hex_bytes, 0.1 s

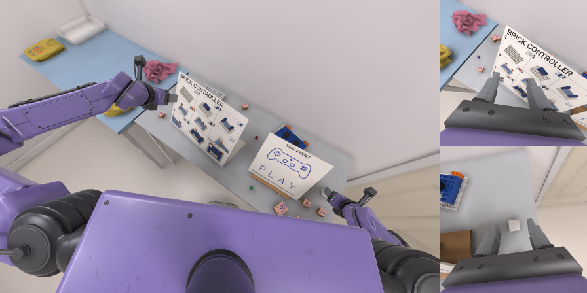R 495 691 103, 30 82 49, 85 0 -53, 57. L -202 438 422, 17 75 64, 97 0 -26, 58. Base. Head 8 64. Camera 768, 0 90 44, 100 0 0

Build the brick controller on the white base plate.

8037FE8337EF80081A63D80080080080080080061B800800800800800
